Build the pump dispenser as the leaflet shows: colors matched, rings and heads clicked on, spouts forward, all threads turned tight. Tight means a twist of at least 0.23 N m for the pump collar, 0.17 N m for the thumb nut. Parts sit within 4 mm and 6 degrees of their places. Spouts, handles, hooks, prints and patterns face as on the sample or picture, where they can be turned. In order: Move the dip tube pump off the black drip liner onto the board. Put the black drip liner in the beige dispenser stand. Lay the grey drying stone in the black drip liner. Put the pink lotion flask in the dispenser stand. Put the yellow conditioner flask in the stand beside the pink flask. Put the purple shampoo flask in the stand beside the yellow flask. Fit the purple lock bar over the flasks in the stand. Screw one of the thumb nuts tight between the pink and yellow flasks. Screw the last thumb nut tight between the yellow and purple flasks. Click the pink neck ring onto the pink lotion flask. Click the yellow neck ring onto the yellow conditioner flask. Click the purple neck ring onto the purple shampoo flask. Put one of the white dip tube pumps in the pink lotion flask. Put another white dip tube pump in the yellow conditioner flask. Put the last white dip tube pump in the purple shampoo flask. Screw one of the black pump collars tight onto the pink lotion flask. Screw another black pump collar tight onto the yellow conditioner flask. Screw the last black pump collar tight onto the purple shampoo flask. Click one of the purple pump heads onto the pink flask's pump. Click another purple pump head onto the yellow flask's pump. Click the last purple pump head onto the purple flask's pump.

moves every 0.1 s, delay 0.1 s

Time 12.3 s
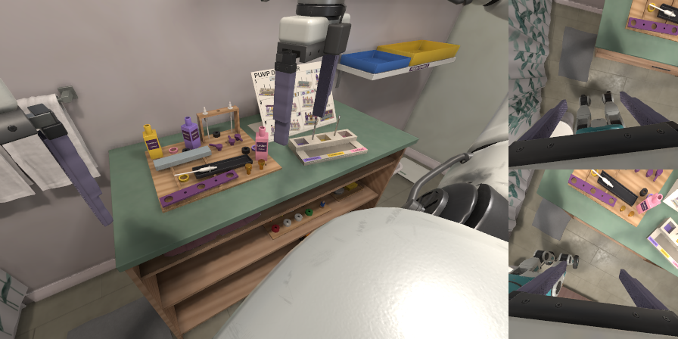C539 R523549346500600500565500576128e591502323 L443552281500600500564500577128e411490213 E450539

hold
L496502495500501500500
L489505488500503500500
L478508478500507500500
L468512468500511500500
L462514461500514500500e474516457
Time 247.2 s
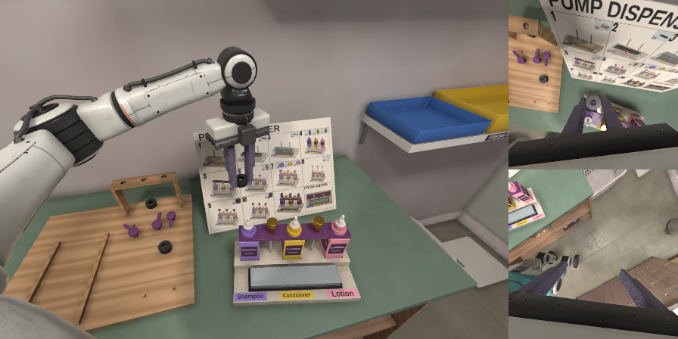C538 R617548236500600500590500456128e611502164 L502590353500600499584501555033e433541329 E526538

L560500483501494499500e552497503
L559500482501494499500e550495499
L559501480500495499500e552496495
L558503479500496500500e553496491
L555505479500496500500
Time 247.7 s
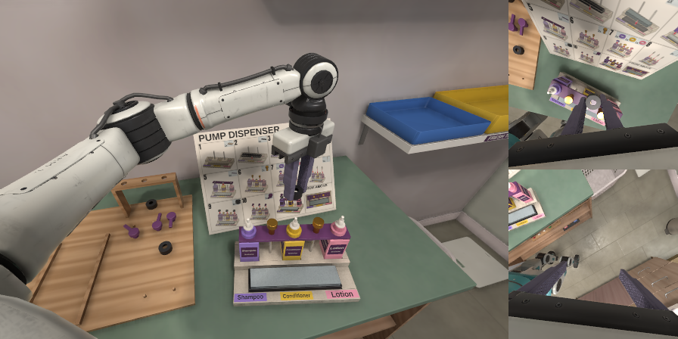C537 R617548236500600500590500456128e611503164 L531591344500600499578501562033e463539327 E526538

L550505479501496499500
L537508483501497499500
L523510489
L511507495
hold
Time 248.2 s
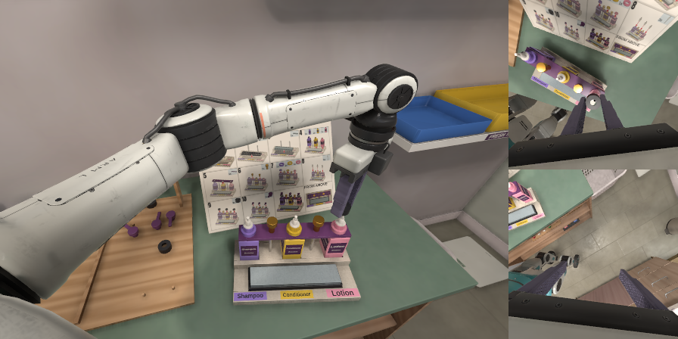C538 R617547236500600500590500456128e611502164 L551594335499600500575500566033e479539321 E526538

hold
hold
hold
L500502500
L501504501
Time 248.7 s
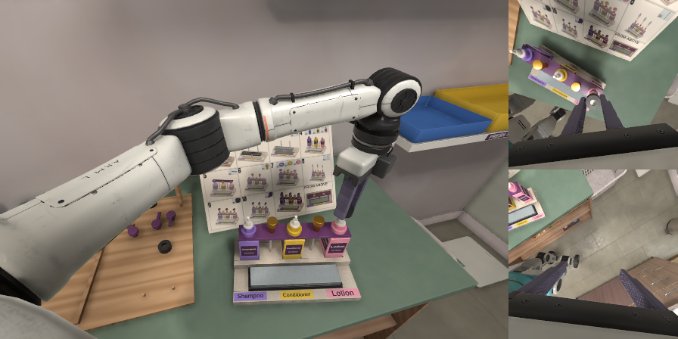C538 R617547236500600500590500456128e611502164 L552594335500600500575500566033e479539321 E526538

L501505501
L500505500
L500505499
L500505500
L500506500
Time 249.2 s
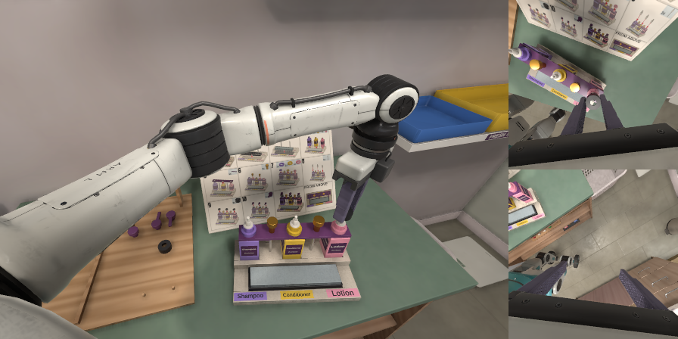C538 R617547236500600500590500456128e611502164 L552597335500600500575500566033e479540321 E526538

L500506500
L500505500
L500505500
L500505500
L500505500
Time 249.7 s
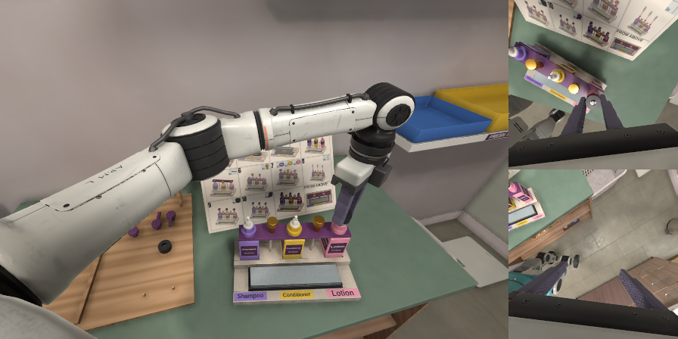C538 R617547236500600500590500456128e611502164 L552600335500600500575500566033e479542321 E526538

L500505500
L500505500
L500505500
L500506500
L500506500
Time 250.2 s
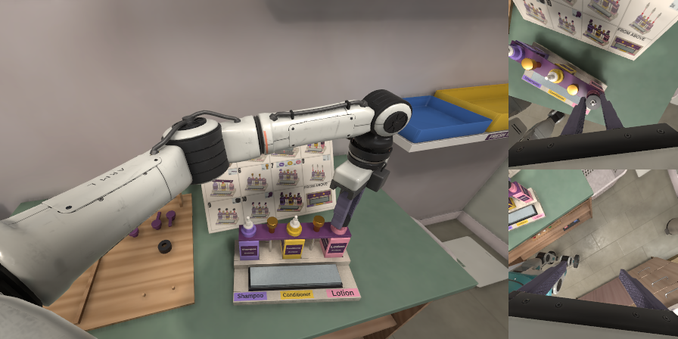C538 R617547236500600500590500456128e611502164 L552603335500600500575500566033e479544321 E526538

L500505500
hold
hold
hold
L500500500500511500500
L500500500500525500500
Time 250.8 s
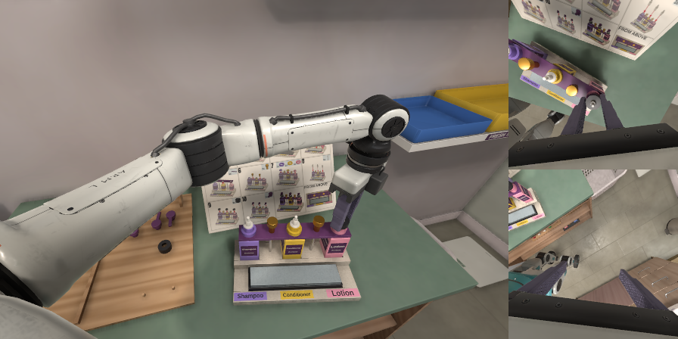C538 R617547236500600500590500456128e611502164 L552604335500600500579500561033e478544321 E526538

L500500500500538500500
L500500500500548500500e499496501
L500500500500553500500
L500500500500554500500
L500500500500554500500
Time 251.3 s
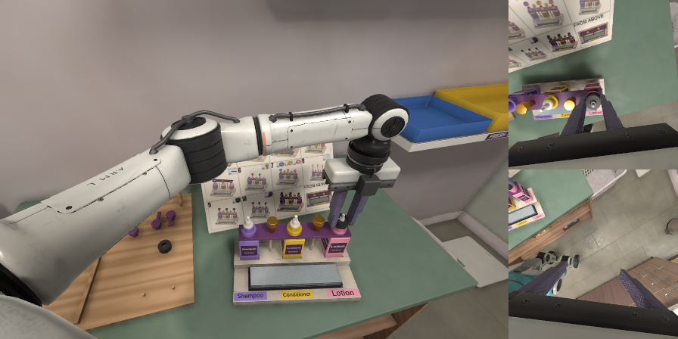C538 R617547236500600500590500456128e611502164 L552604335500600500598500479033e478543322 E526538

L500501500500554501500e500497499
L500501500500554501500
L500501500500554501500
L500501500500554500500
L499499500500554500500e499497501
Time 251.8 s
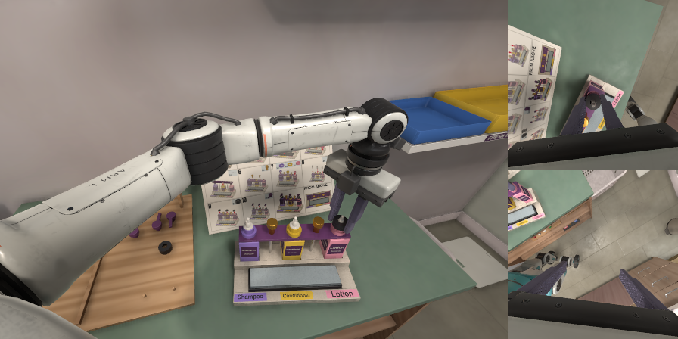C538 R617548236500600500590500456128e611502164 L552606335500600500534500406033e478544321 E526538

L499499500501554501500
L499499501500554501500
L499499501500554500500e499496501
L499499501501554500500
L499499501501554501500
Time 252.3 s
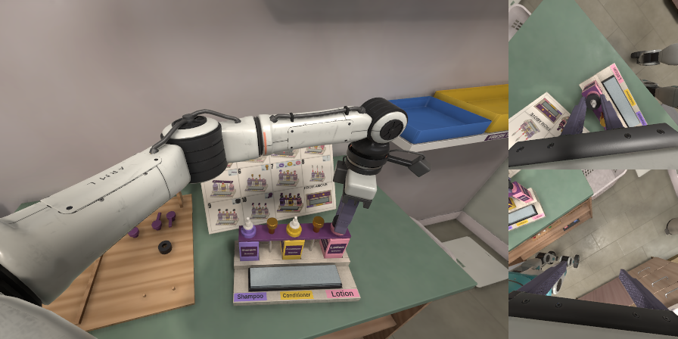C537 R617547236500600500590500456128e611502164 L552604335500600500446500416033e478541322 E526538

L499499501500554500500
L499499501500554500500e500497500
L499499501501554500500
L500499501500554500500
L500499501500554501500
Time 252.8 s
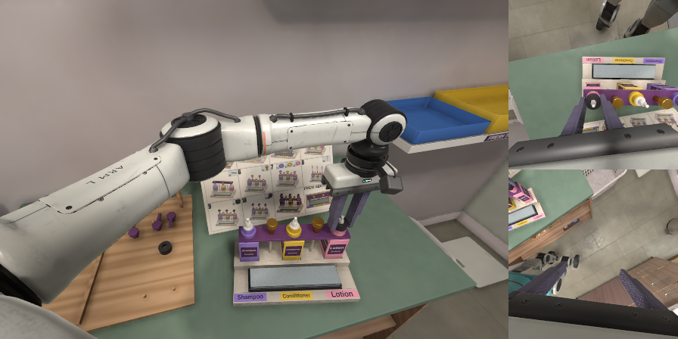C537 R617549236500600500590500456128e612503164 L552606335500600500401500511033e478542322 E526538

L500499501500554500500
L500499501500554500500e498495501
L500499501500554500500
L500499501500550500500
L500499501500532500500
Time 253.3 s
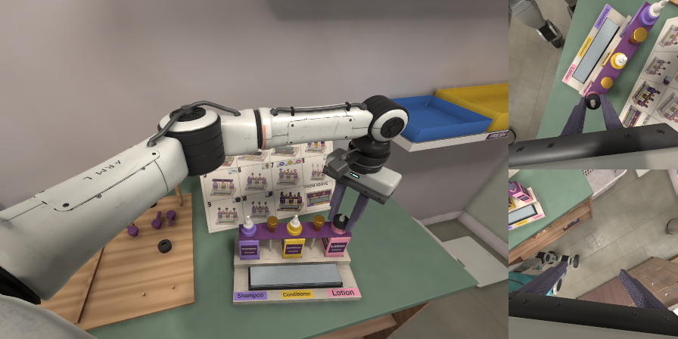C538 R617546236500600500590500456128e611501164 L552604335500600500447500585033e478539322 E526538

hold
hold
hold
L500500500
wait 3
L500500500500499500510
L500499501500495500506
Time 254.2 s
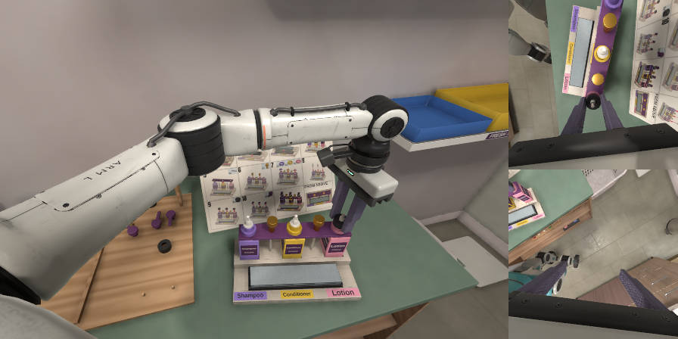C538 R617546236500600500590500456128e611501164 L552604335500600500463500593033e478540322 E526538

L500499501500476500500
L500499501500456500500
L500500500500447500500
L500500500500446500500e501500500
L500500499500446500500
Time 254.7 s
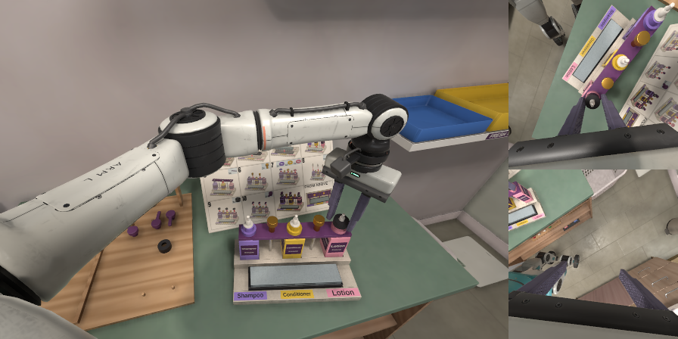C538 R617546236500600500590500456128e611501164 L552604335500600500415500552039e478540322 E526538

L500500500500445500500
L500501500500445500500e501501500
L500501500500445500500
L500500499500445500500
L500500500500445500500e499500500
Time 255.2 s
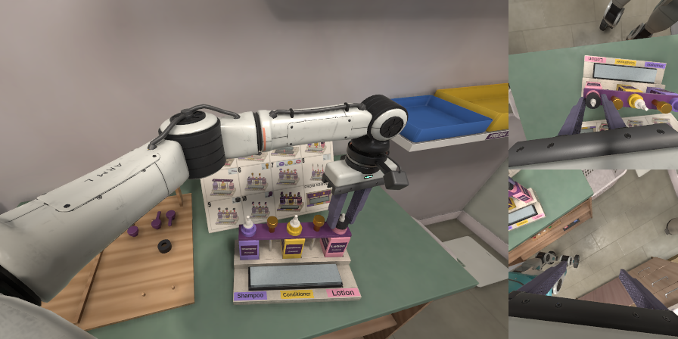C538 R617547236500600500590500456128e611501164 L552604335500600500411500454039e478541322 E526538

L500500500500446500500
L500500500500446500500
L500500500500445500500
L500500500500445500500e501499500
L500500500500445500500
